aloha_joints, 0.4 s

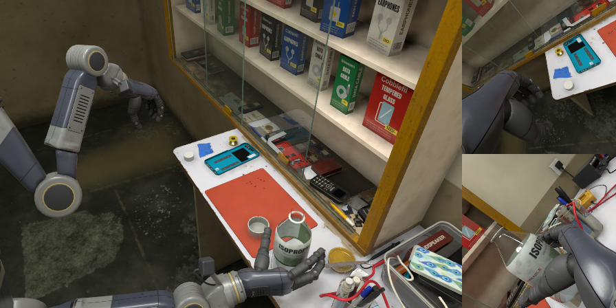R joints -70 7 88 82 139 -16 -58, 594 -262 97, 88 48 7, 47 -88 8, 96, tips 15 -13 123, 21 105 124, 4 107 125, -12 107 122, -28 105 102. L joints -44 40 54 120 -32 -101 -17, 460 224 155, 0 0 -100, -97 -26 0, 43, tips 15 -18 124, 21 -76 125, 4 -75 125, -13 -76 122, -28 -78 109. Torso joints 497. Camera 263 -586 699, 38 67 -63, 87 -49 0
[-0.772, 0.691, 0.935, 2.097, -0.563, -1.760, -0.299, 0.44, 0.015, -0.018, 0.124, 0.021, -0.076, 0.125, 0.004, -0.075, 0.125, -0.013, -0.076, 0.122, -0.028, -0.078, 0.109, -1.214, 0.125, 1.536, 1.433, 2.429, -0.282, -1.013, 1.00, 0.015, -0.013, 0.123, 0.021, 0.105, 0.124, 0.004, 0.107, 0.125, -0.012, 0.107, 0.122, -0.028, 0.105, 0.102, 0.497]

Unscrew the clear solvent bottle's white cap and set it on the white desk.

[-0.771, 0.693, 0.934, 2.095, -0.564, -1.760, -0.299, 0.45, 0.015, -0.018, 0.124, 0.021, -0.076, 0.125, 0.004, -0.076, 0.125, -0.013, -0.075, 0.122, -0.028, -0.078, 0.109, -1.687, 0.166, 2.139, 1.525, 2.112, -0.376, -0.712, 1.00, 0.015, -0.013, 0.123, 0.020, 0.106, 0.124, 0.004, 0.106, 0.125, -0.012, 0.107, 0.122, -0.028, 0.105, 0.102, 0.497]
